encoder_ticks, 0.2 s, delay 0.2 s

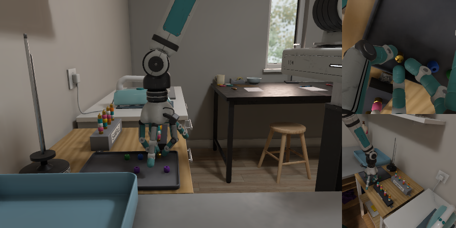R joints 5 48 105 1 27 29, 568 -41 26, 0 0 -100, 82 -57 0, 18, tips 0 -17 146, 108 -35 133, 9 13 146, -10 14 147, -113 -36 129. Torso joints 748. Base. Camera 632 669 313, -14 -96 -24, -99 15 -2
2103,2597,3238,2054,2358,2383,18,0,-17,146,108,-35,133,9,13,146,-10,14,147,-113,-36,129,748,0,0,2048

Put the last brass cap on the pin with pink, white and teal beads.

2103,2609,3234,2054,2346,2336,9,0,-12,146,112,-36,129,7,10,146,-7,10,146,-113,-36,129,748,0,0,2048
